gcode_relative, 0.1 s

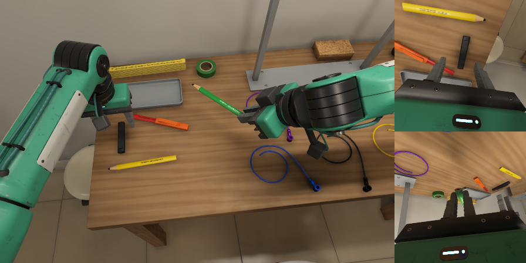R 571 201 128, 46 44 -77, -70 72 0, 13. L 618 509 73, 0 0 -100, -3 100 0, 60. Camera 264 332 617, 49 -3 -87, -10 -99 -2

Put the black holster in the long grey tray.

T1 G91 G1 X0.0 Y0.0 Z0.0 A0.0 B0.0 C0.0 S0.0
T2 G91 G1 X0.0 Y1.3 Z-7.5 A0.2 B0.1 C0.0 S36.5
